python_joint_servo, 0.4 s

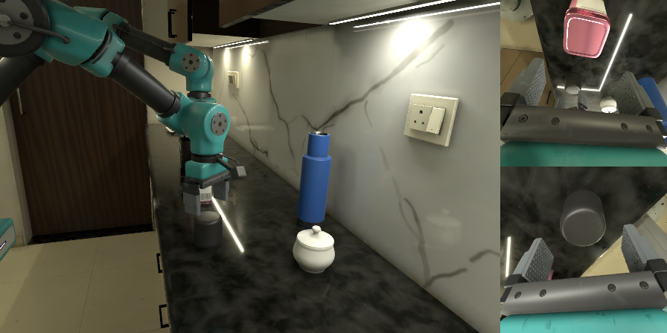R joints -21 46 89 -24 55 -96, 673 -65 104, 1 -1 -100, -73 -68 0, 94. L joints -13 37 79 -13 68 -74, 686 193 217, -2 -13 -99, 100 -3 -1, 94. Camera 568 -767 409, 27 92 -29, 96 -27 4
right.servo_j([-0.374, 0.796, 1.560, -0.414, 0.953, -1.678])
right.gripper.move(0.094)
left.servo_j([-0.221, 0.638, 1.381, -0.222, 1.195, -1.290])
left.gripper.move(0.094)

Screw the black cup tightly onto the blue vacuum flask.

right.servo_j([-0.349, 0.841, 1.582, -0.431, 0.885, -1.670])
